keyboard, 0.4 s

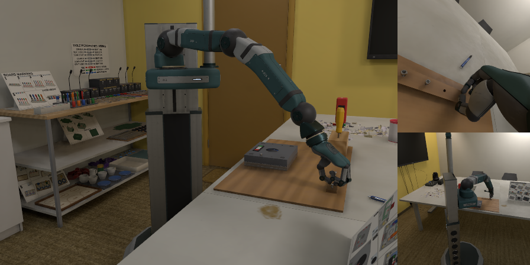R 403 393 949, -4 100 4, 71 5 -71, 0, tips 17 34 107, 19 53 108, 7 43 74. Base. Camera 416, 0 22 97, 100 1 0

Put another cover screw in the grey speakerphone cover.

> r9 thumb 1 4 -1 index 1 -3 -1 middle 0 0 -5
